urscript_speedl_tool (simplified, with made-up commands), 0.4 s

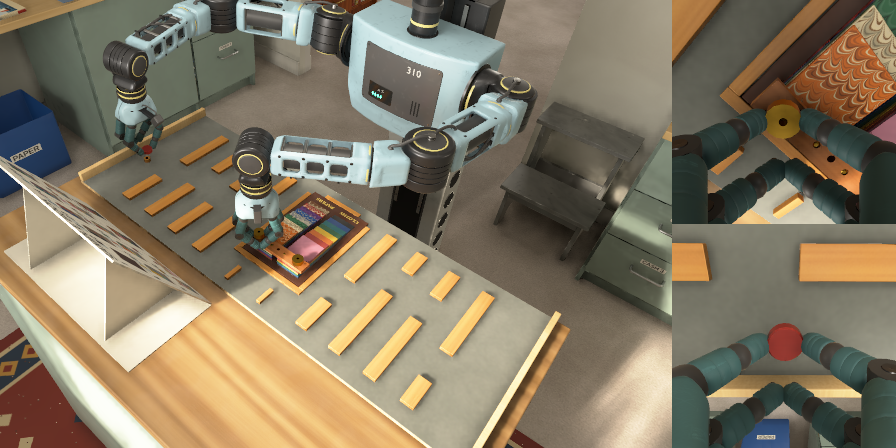R -414 784 1011, -7 100 5, -61 0 -79, 18, tips 18 -16 131, 19 18 131, -19 6 127, -19 -7 127. L -107 797 734, 0 100 0, 99 0 13, 17, tips 19 16 131, 19 -17 131, -19 -5 127, -19 7 127. Base. Camera 862, 5 71 70, 100 -6 0

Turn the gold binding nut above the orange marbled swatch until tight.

right: speedl(in_tool([0.000, 0.000, 0.000, 0.00, 0.00, 0.00]), a=5)
right: rq_move(247)
right: set_thumb([0.000, 0.000, 0.000])
right: set_index([0.000, 0.000, 0.000])
right: set_middle([0.000, 0.000, 0.000])
right: set_ring([0.000, 0.000, 0.000])
left: speedl(in_tool([0.005, 0.022, -0.006, -0.01, 0.00, -1.16]), a=5)
left: rq_move(204)
left: set_thumb([-0.001, 0.035, 0.010])
left: set_index([0.000, -0.051, 0.018])
left: set_middle([0.000, -0.022, 0.006])
left: set_ring([0.000, 0.021, 0.007])
set_base([0.000, 0.000, 0.000])
